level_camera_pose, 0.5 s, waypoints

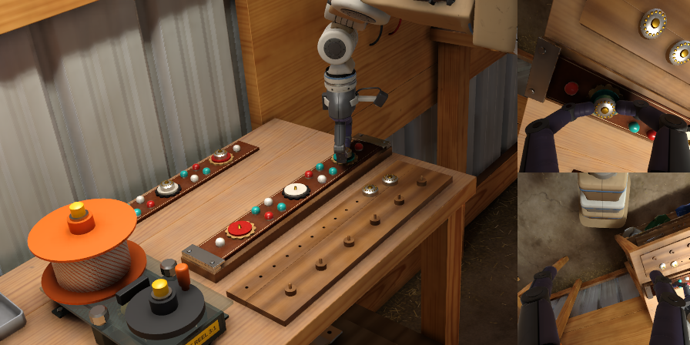R 467 414 1165, 0 100 0, -93 0 -38, 126, tips 0 -74 146, 0 74 147. L 95 682 1239, 0 100 0, -23 0 -97, 24, tips 0 22 130, 0 -19 130. Base. Camera 717, -6 49 87, 99 11 0
R617603541500600500407500462126t500500500i500500500 L524670560500600500477500403024t500500500i500500500 B500500500

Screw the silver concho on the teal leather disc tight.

L524670560500600500402500482009t500495498i500510496
